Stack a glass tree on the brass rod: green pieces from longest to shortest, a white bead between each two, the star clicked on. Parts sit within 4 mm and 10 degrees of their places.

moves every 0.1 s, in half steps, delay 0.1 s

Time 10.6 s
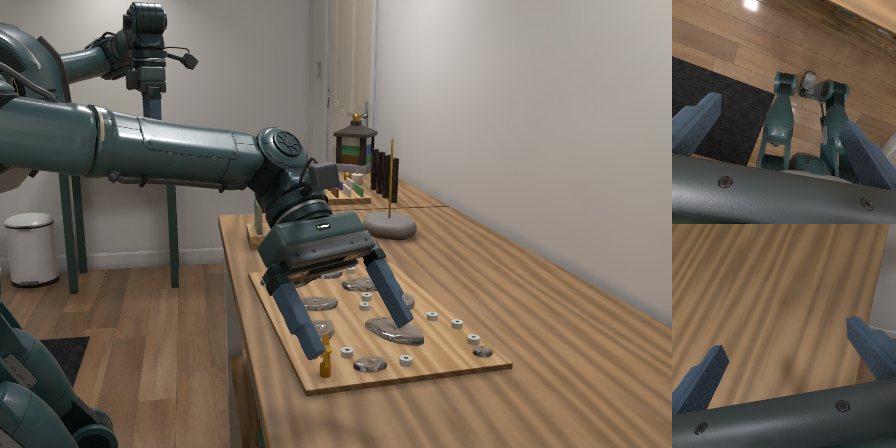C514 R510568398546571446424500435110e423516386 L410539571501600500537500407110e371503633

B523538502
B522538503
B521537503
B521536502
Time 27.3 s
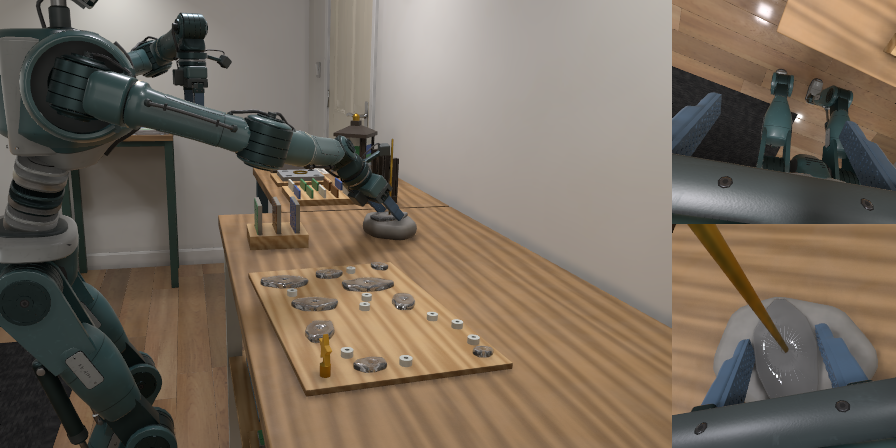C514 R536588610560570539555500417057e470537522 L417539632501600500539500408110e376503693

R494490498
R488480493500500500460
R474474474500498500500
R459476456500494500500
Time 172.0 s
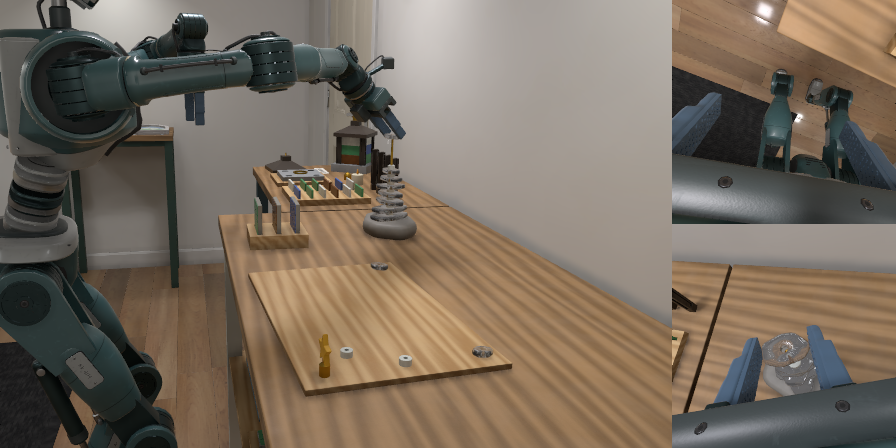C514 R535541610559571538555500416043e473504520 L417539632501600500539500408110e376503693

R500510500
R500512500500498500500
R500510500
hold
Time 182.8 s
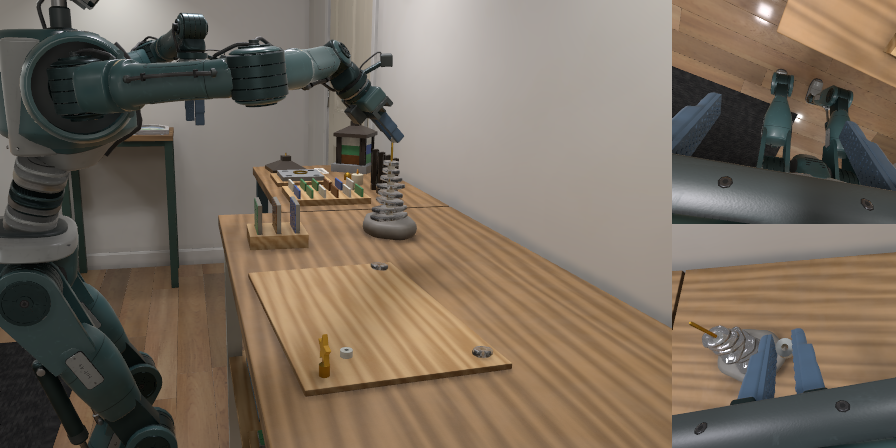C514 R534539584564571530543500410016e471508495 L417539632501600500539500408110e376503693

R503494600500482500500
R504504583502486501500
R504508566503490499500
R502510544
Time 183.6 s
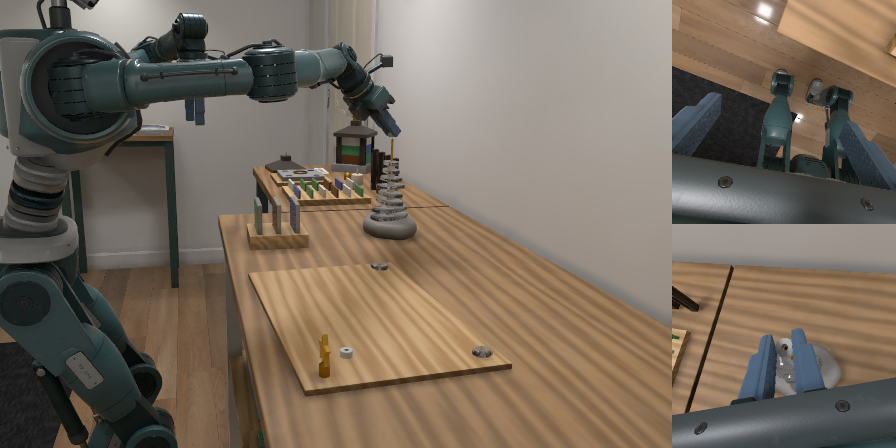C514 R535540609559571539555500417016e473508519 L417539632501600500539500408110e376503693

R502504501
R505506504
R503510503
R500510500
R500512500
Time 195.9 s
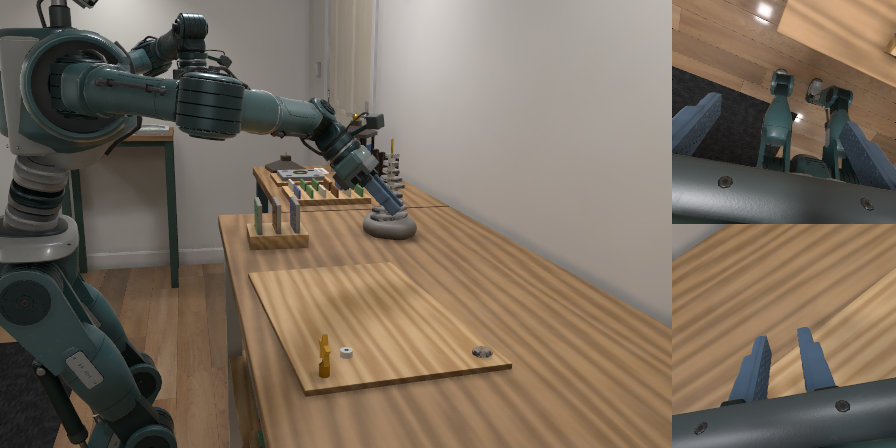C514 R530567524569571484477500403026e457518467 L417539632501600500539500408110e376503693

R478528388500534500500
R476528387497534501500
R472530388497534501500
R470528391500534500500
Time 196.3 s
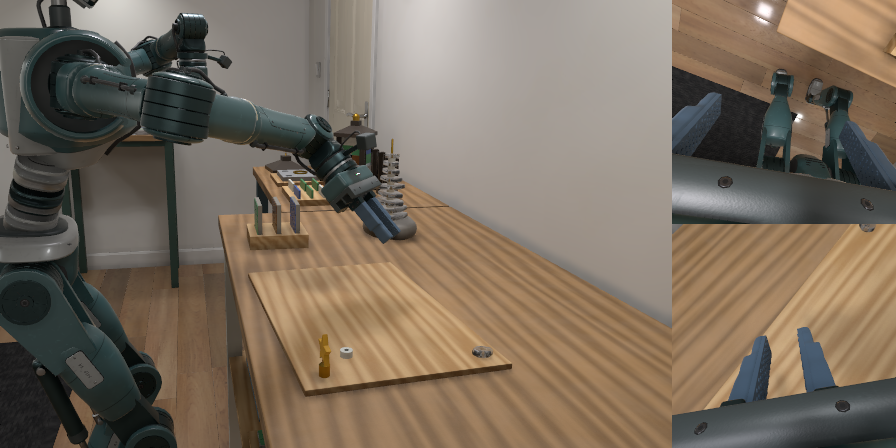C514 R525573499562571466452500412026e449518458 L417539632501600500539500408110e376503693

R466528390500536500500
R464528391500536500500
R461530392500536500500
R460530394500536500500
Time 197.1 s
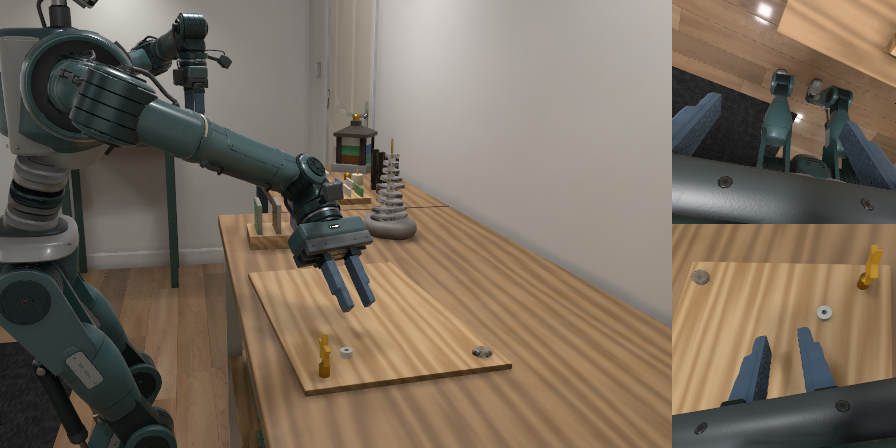C514 R510585454539571441416500445026e432517446 L417539632501600500539500408110e376503693

R487522445
R493516463500502500500
R496510479
hold
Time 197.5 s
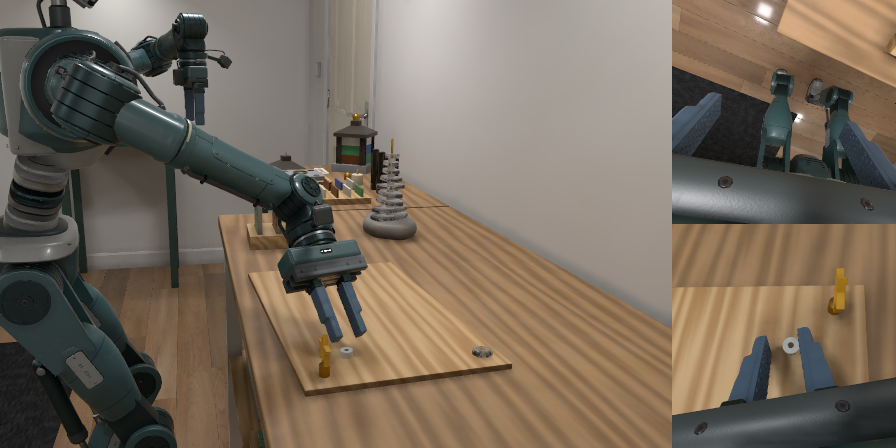C514 R507590442536571439414500449026e429516444 L417539632501600500539500408110e376503693

R501500498
hold
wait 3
R501500503
hold
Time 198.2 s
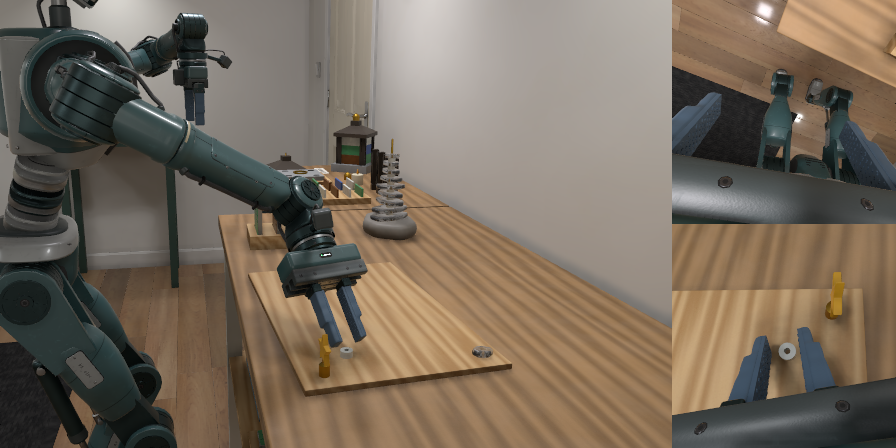C514 R507591441536571439414500450026e428516444 L417539632501600500539500408110e376503693

hold
hold
R500508500
R499514497
R499518497
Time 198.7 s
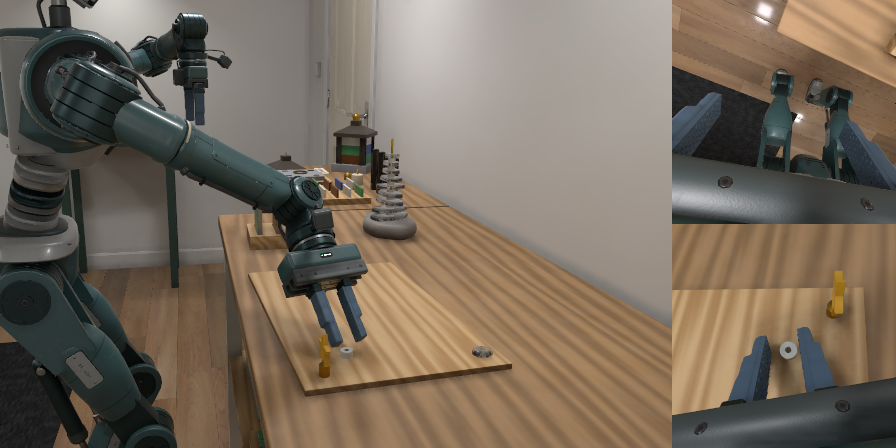C514 R507591441536571439414500450026e429516445 L417539632501600500539500408110e376503693

R499516497
R500514500
R500508500
R500504500
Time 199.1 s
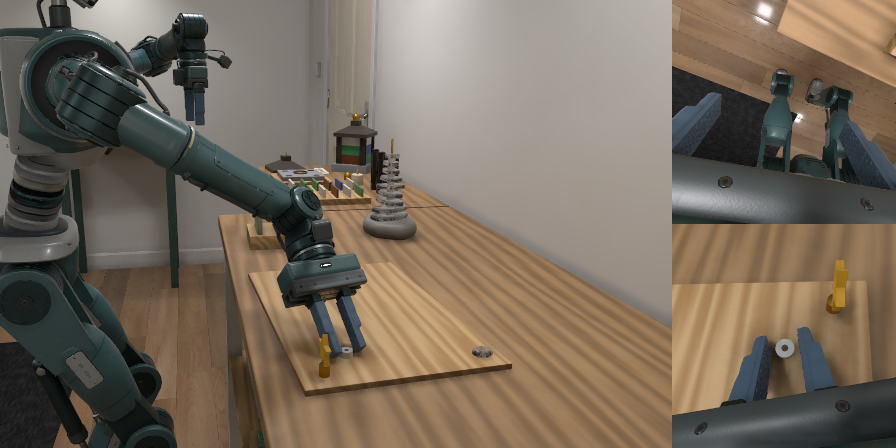C514 R507594441536571439414500450026e430517445 L417539632501600500539500408110e376503693

hold
R500504500500500500474
hold
R498504499499500502500
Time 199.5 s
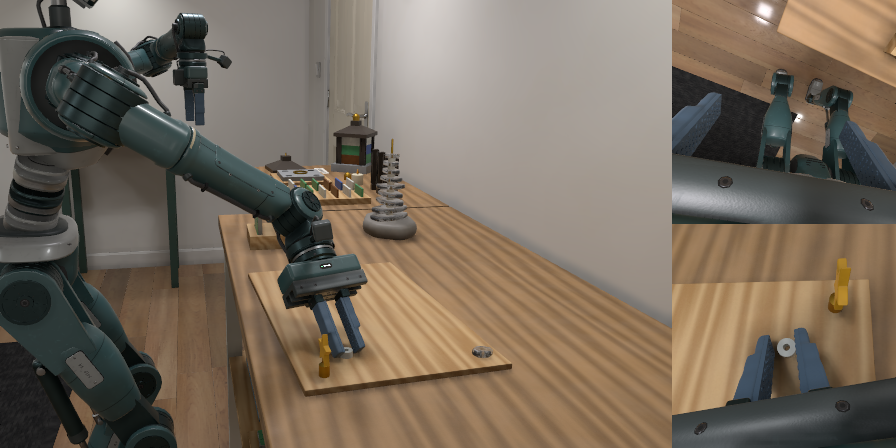C514 R507594441536570439414501450017e430517445 L417539632501600500539500408110e376503693

hold
hold
hold
R498494499
R498482499
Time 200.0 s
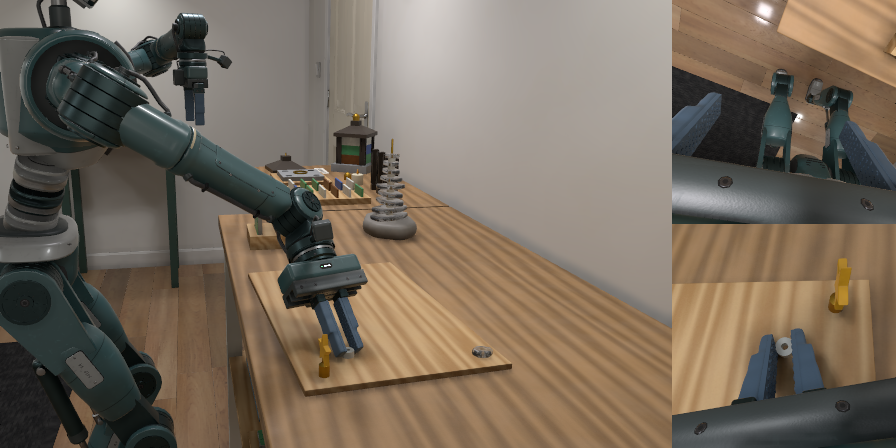C514 R507594441536570439414500449015e430517445 L417539632501600500539500408110e376503693

R505460509500496500500
R512446524500492500500
R522448552500484500500
R531460575500476500500
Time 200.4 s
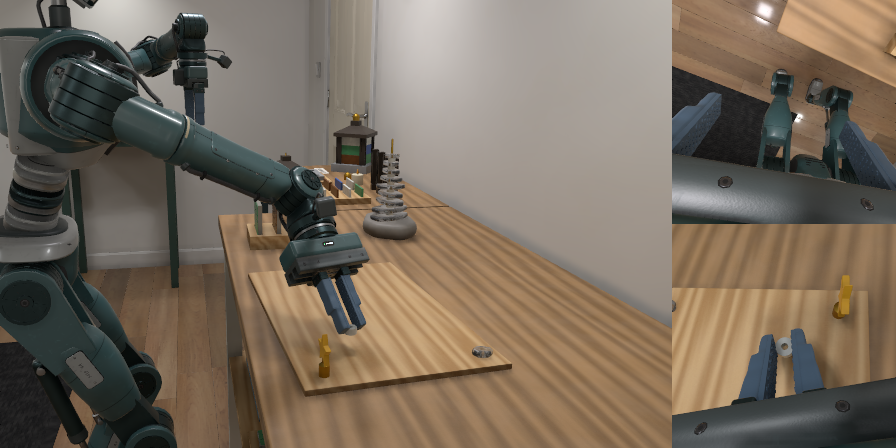C514 R509586445538571440416500446015e428516444 L417539632501600500539500408110e376503693

R537464590500472500500
R538464599500468500500
R539464602500468500500
R538464604500468500500
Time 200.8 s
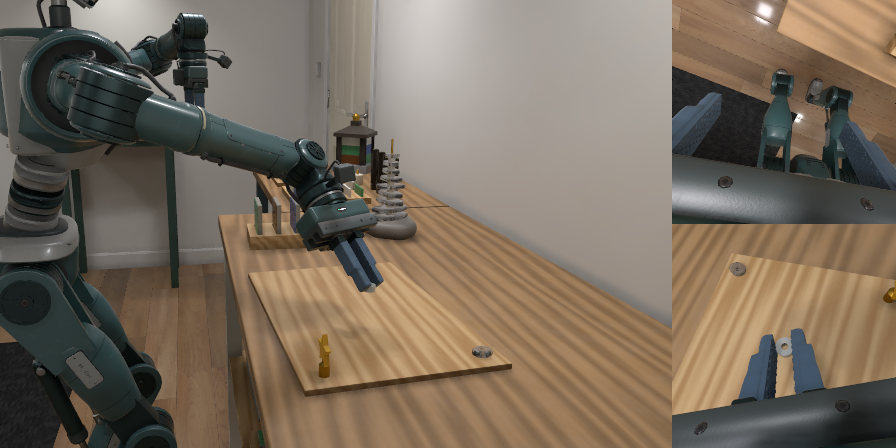C514 R516578464550571450430500429015e432517446 L417539632501600500539500408110e376503693

R535466602500468500500
R534466604501468498500e538496524 Le501500498
R531466605503468499500
R530462604502468501500
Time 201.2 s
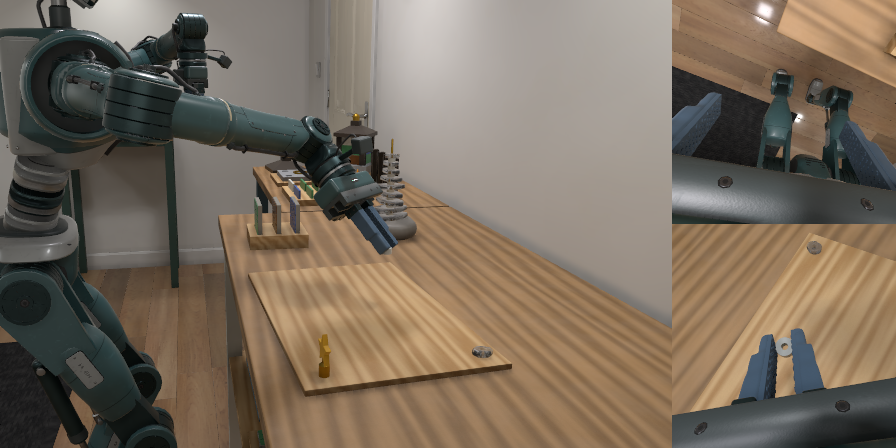C514 R524570487561570463448500415015e440517451 L417539632501600500539500408110e376503693

R523466604499468502500
R522466606500468500500
R521466605501468498500
R518466606500470500500
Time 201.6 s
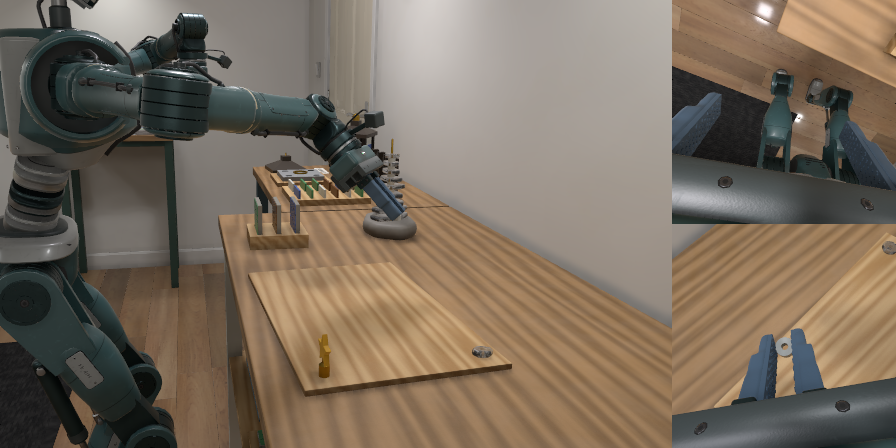C514 R529563509567571478470500405015e449517458 L417539632501600500539500408110e376503693

R515466607500470500500e541488542
R511466608502468501500e536486544
R510466605502468501500e532490543
R507464606500468500500e534486550
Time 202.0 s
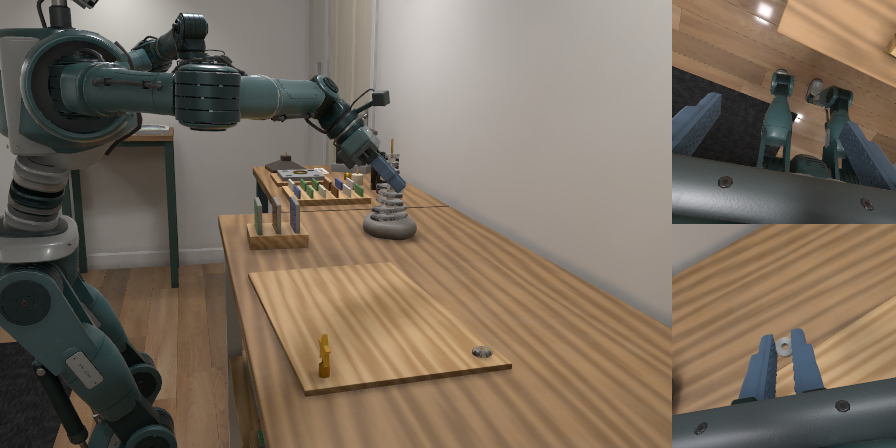C514 R532555532570571495493500400015e458515467 L417539632501600500539500408110e376503693

R504466609500470500500
R502464608501470498500
R500466608501468498500
R498466609502468501500
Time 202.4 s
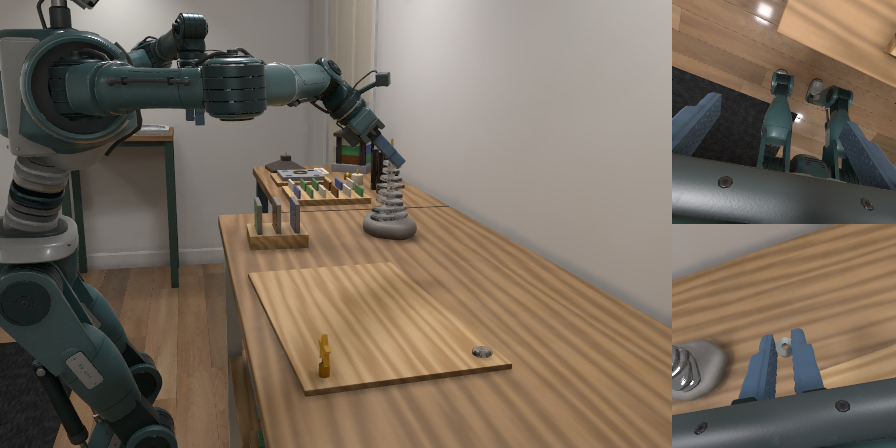C514 R533548555570571510515499401015e465512479 L417539632501600500539500408110e376503693

R496466608502470501500
R496466608500470500500e522482565
R498472609500470500500e519480570
R499476610501472498500
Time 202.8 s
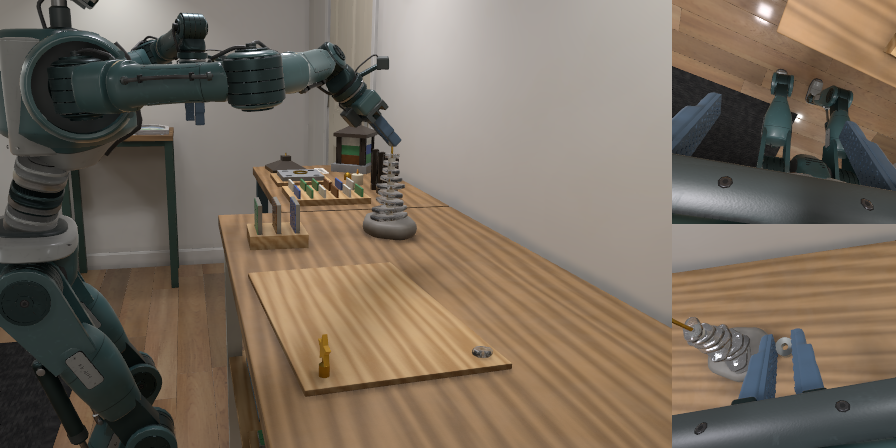C514 R532540579565571526538500407015e470509492 L417539632501600500539500408110e376503693

R505488605501476498500
R509494602500480500500
R510504584500486500500
R510508562501490498500
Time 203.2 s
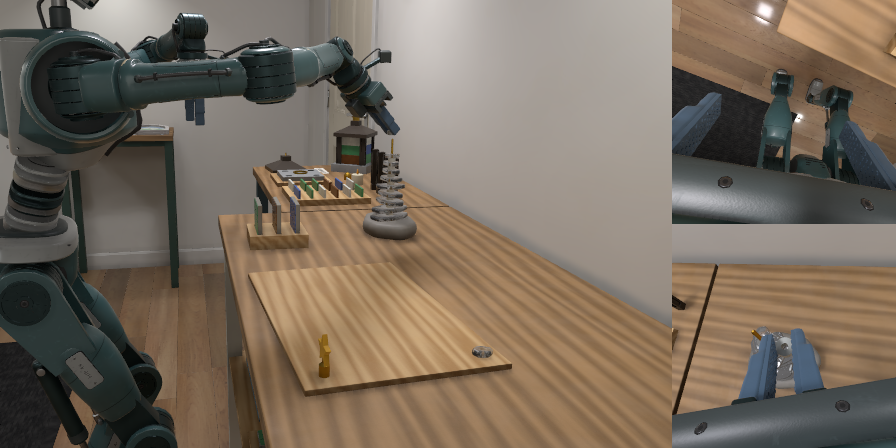C514 R533538601560571537552500415015e473508509 L417539632501600500539500408110e376503693

R507512542
R503510525
R501506513
hold
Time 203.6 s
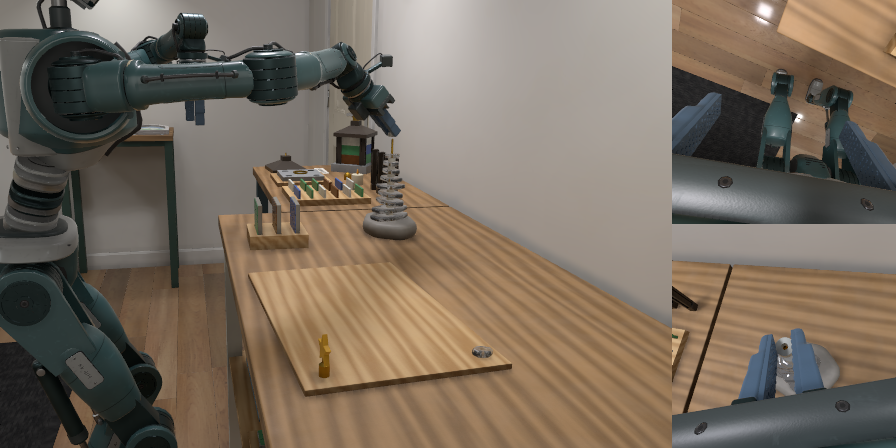C514 R534540609559571539555499417015e474509518 L417539632501600500539500408110e376503693

hold
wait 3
R501500498
hold
hold
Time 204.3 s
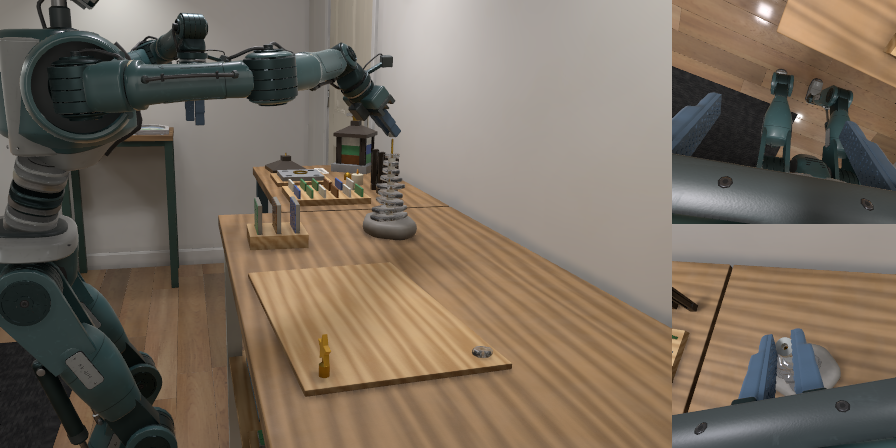C514 R535540609559571539555499416015e474509519 L417539632501600500539500408110e376503693

hold
R502502501
R501506503
R501508503
R501510503
R500514500
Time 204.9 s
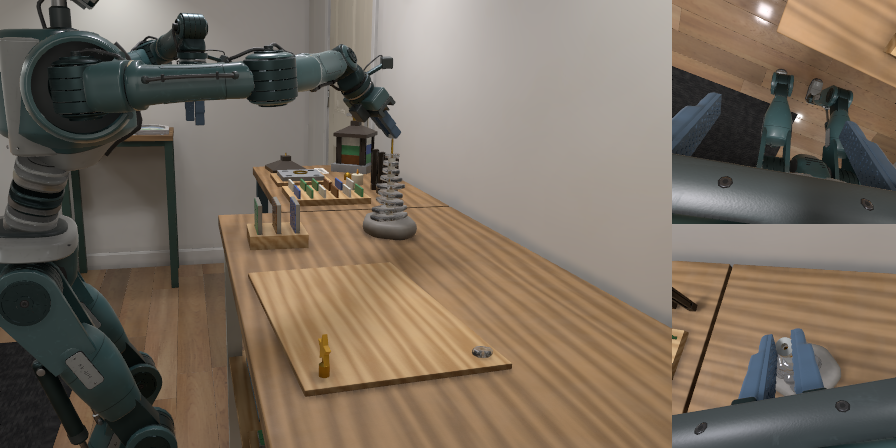C514 R535541610559571539555499416015e474510519 L417539632501600500539500408110e376503693

R500520500
R500530500
R500536500
R500532500
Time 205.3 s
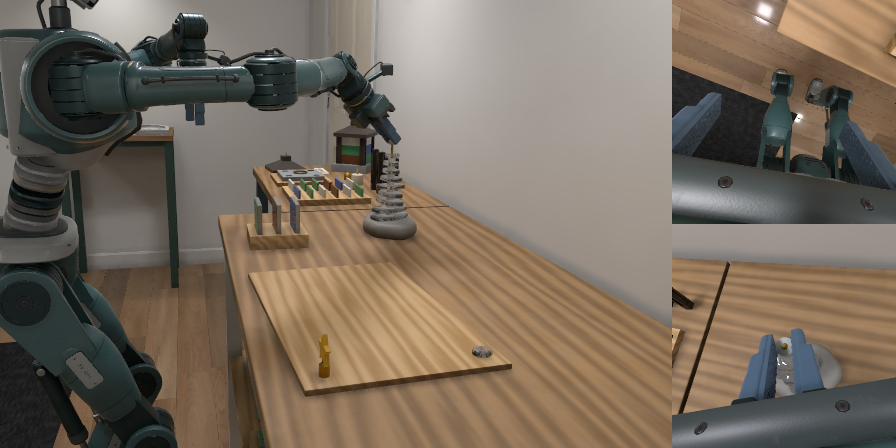C514 R535546610559571539555500416015e474512519 L417539632501600500539500408110e376503693

R500520500
R498508499
hold
hold
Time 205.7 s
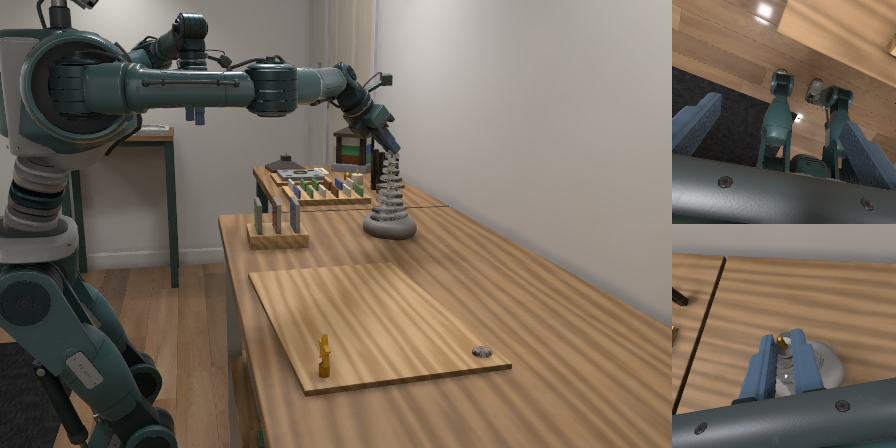C514 R535550610560570539555500416015e474514519 L417539632501600500539500408110e376503693

hold
R500502500499500502511
hold
hold
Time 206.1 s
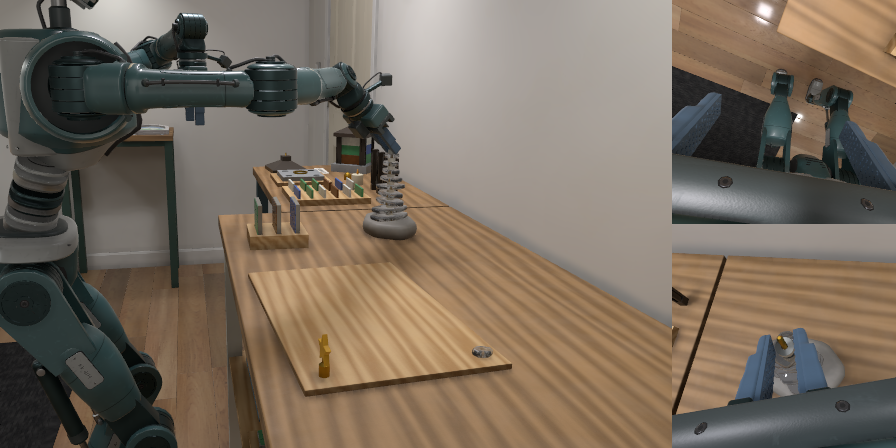C514 R535550610559571539555500416024e474514519 L417539632501600500539500408110e376503693

hold
R498494499
R495486496
R484480485
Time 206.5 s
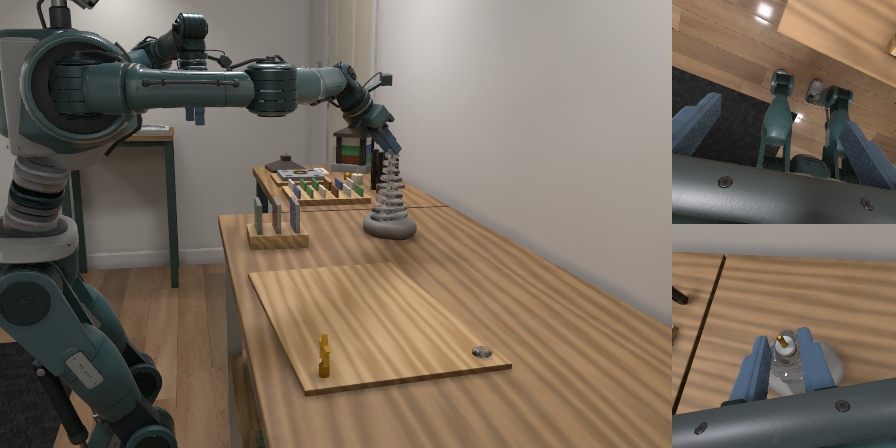C514 R534550610559571539555500416026e474514519 L417539632501600500539500408110e376503693

R471478471
R469490449500504500503
R480510425500508500500
R497528411500512500500e492504424
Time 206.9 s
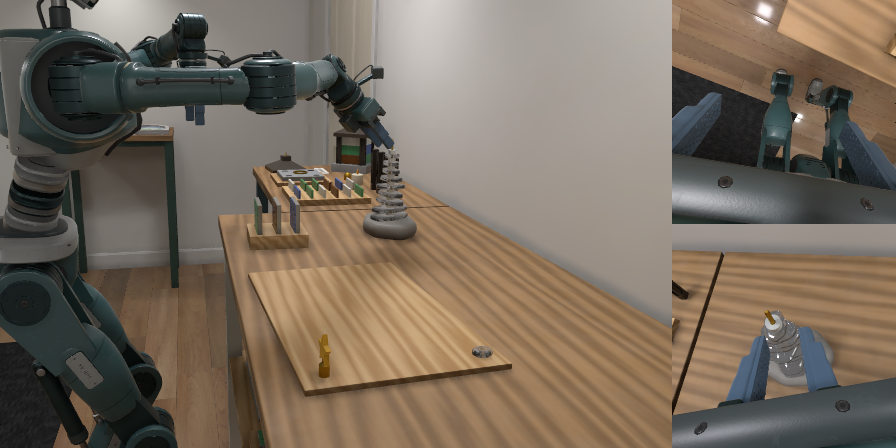C514 R529546601560571538553500415029e474512511 L417539632501600500539500408110e376503693

R506536403500514500500
R510538399500516500500
R511542397499516502500
R511542397499516502500
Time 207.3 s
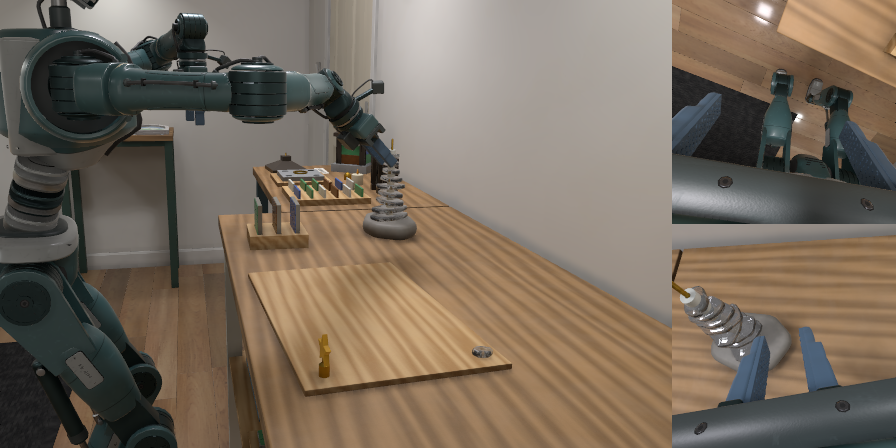C514 R530554580564570531544500410029e471514494 L417539632501600500539500408110e376503693

R510540399500516500500
R512540399500516500500
R513540397500516500500e467506437
R511540397500516500500
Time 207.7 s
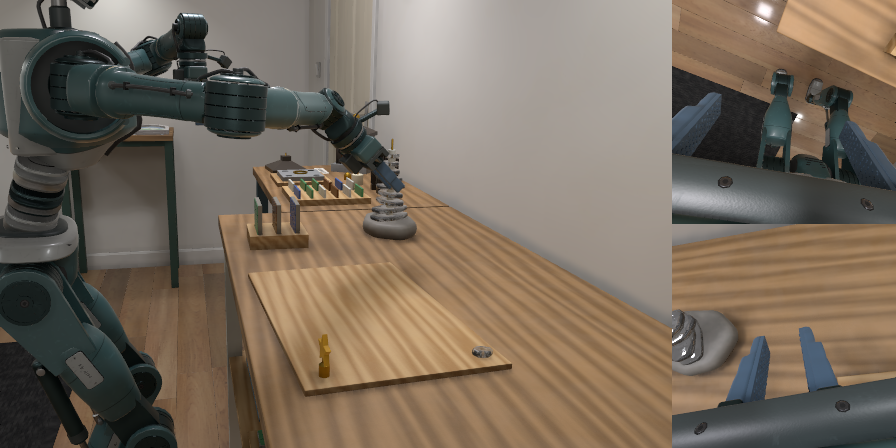C514 R533563558567571523533500406029e465519479 L417539632501600500539500408110e376503693

R511538397500516500500
R510540399499516502500
R510540399500516500500
R511540397500516500500
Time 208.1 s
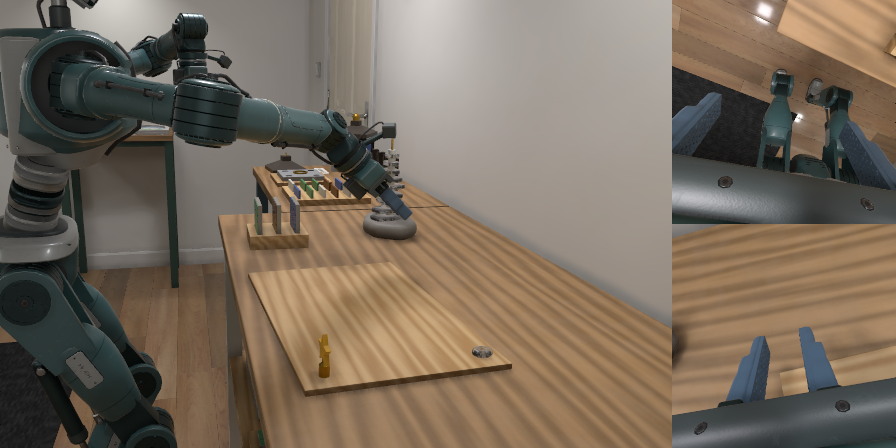C514 R535571536569571515522500402029e457520467 L417539632501600500539500408110e376503693

R511540397500516500500
R511538403500514500500
R508534415498510499500
R505532427498508499500
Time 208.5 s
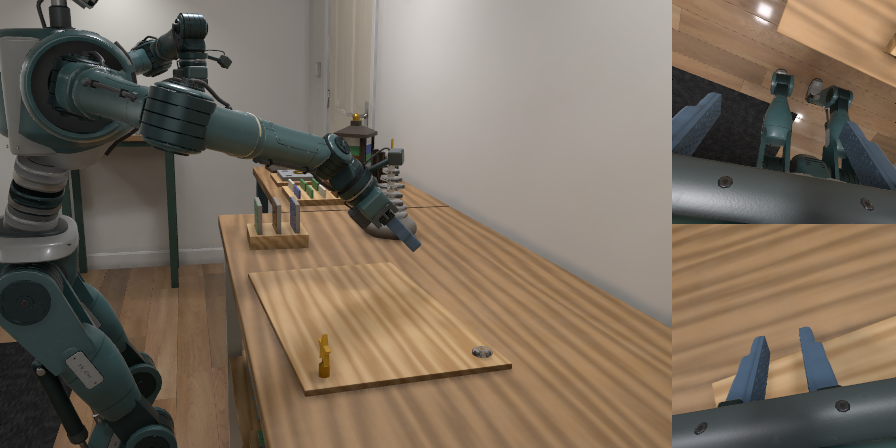C514 R537580515570571508511500401029e449521459 L417539632501600500539500408110e376503693

R506530436499506502500
R505524450e489492489
R503516465
R502508479
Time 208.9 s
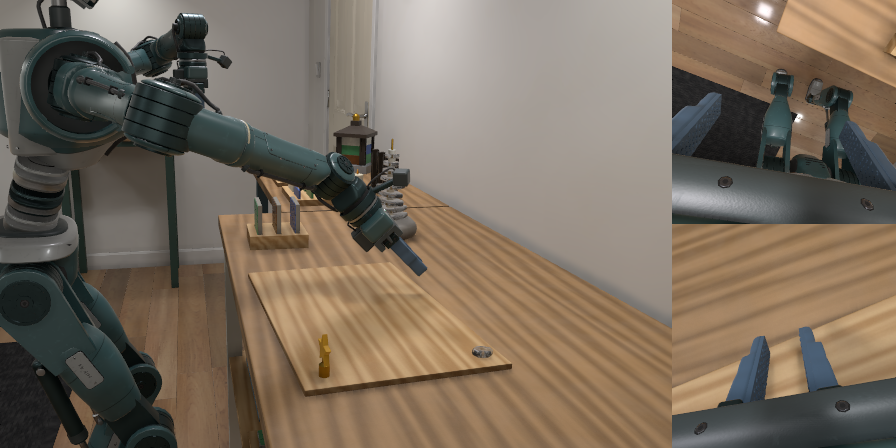C514 R538586503570571506508500400029e445521455 L417539632501600500539500408110e376503693

hold
hold
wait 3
R501500503
hold
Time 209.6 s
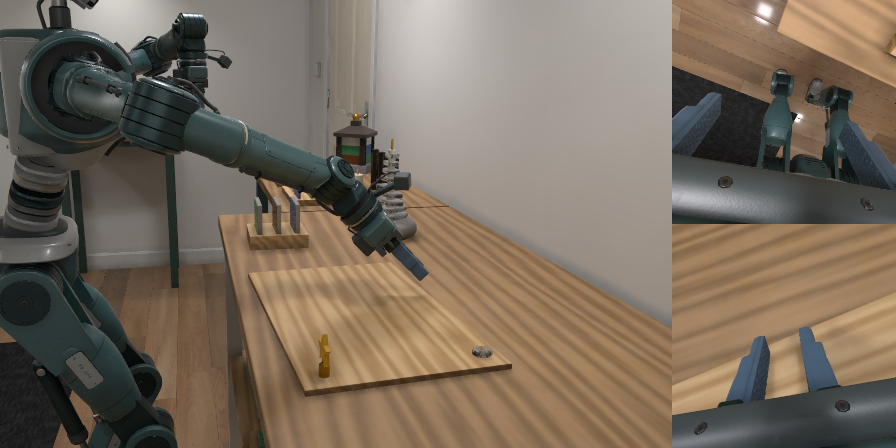C514 R538586501570571505508500400029e445521454 L417539632501600500539500408110e376503693

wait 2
B500499500
B499495500
B499490500
B498485500
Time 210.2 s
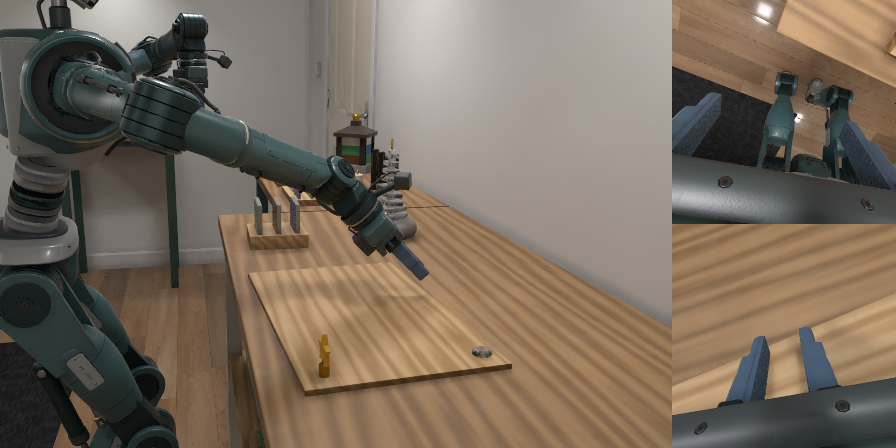C514 R539586501570571505508500400029e445521454 L417539632501600500539500408110e376503692

B498480500
B497475499
B496472499
B496469500
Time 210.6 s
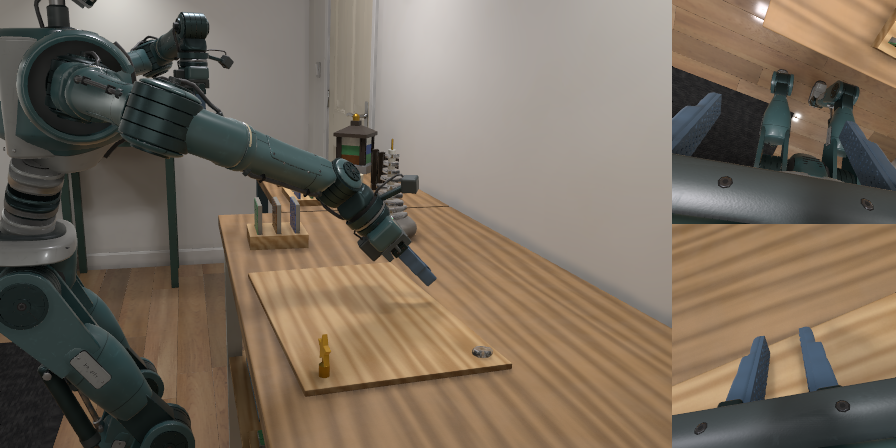C514 R541586493570571505508500400029e447521446 L419539624501600500539500408110e379503684

B496466500
B495463499
B495463499
B495463500
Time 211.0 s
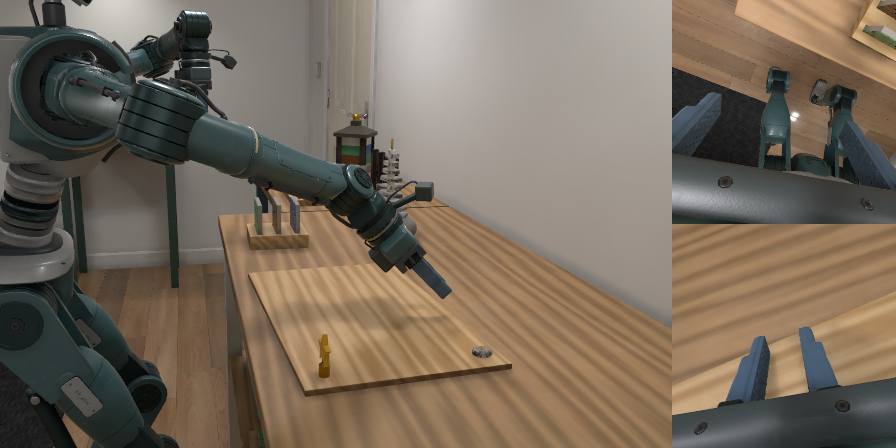C514 R545586478570571505508500400029e451521432 L424539610501600500539500408110e383503670

B495463500
B496464499
B496466499
B496469500
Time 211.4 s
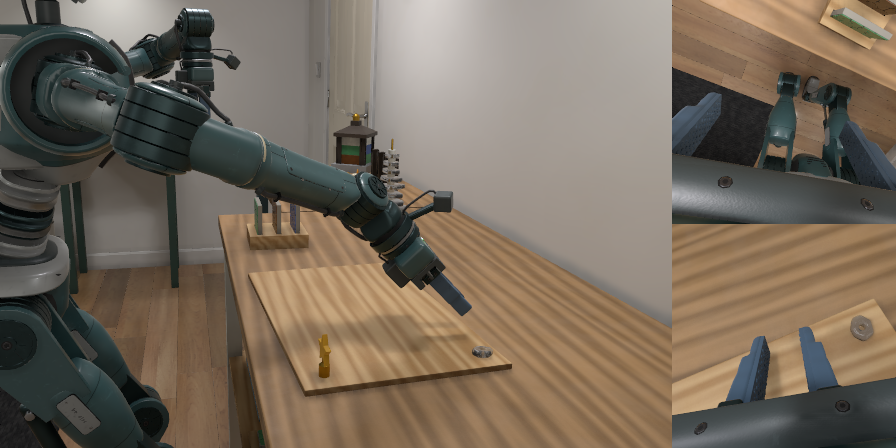C514 R549586462570571505507500400029e455521416 L428539594501600500538500408110e387503655

B496473500
B497476500
B498480500
B498485500
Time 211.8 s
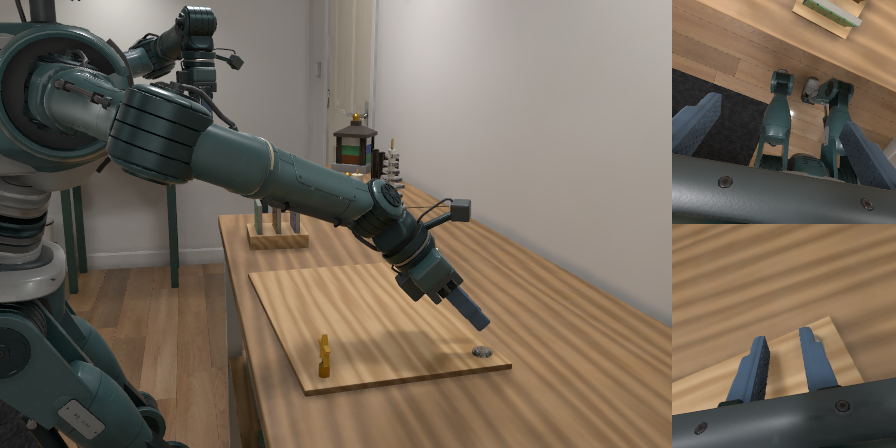C514 R552586450570571505507500400029e458521404 L431539582501600500538500408110e391503643

R499500502 B499491499
B499496500
hold
hold
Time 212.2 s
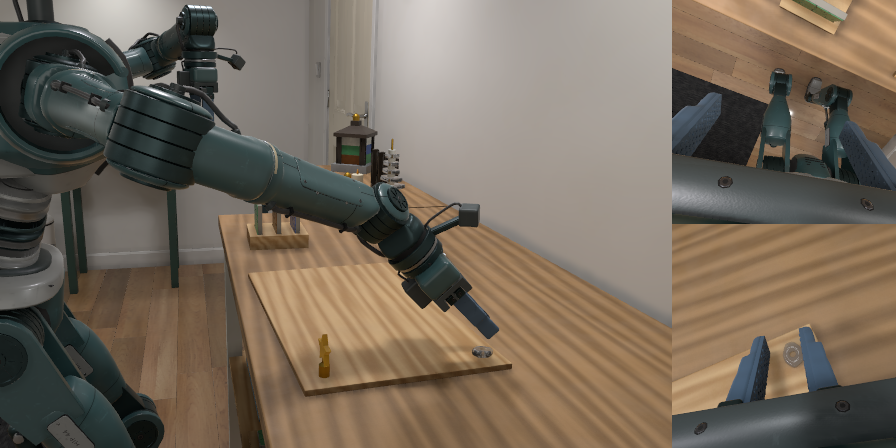C514 R553586446570571505507500400029e460521400 L433539578501600500538500408110e392503638

hold
hold
R501506498
R501512496
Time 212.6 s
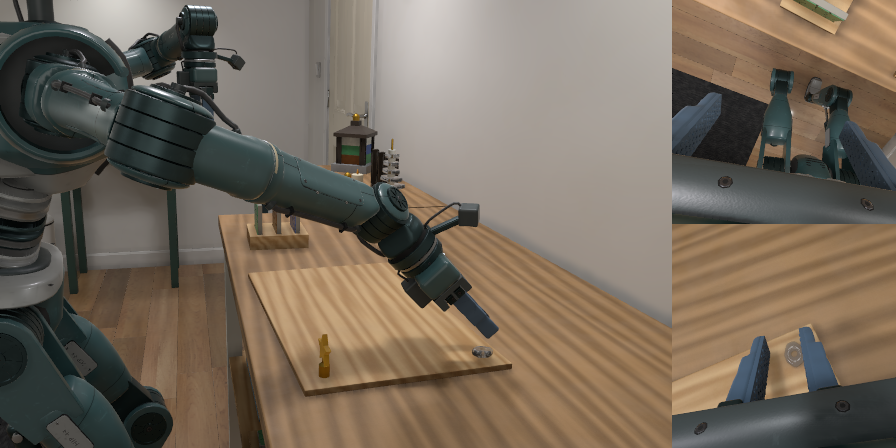C514 R553587446570571505507500400029e460521400 L432539578501600500538500408110e392503639

R502520494
R500524494
R500522496
R501516498
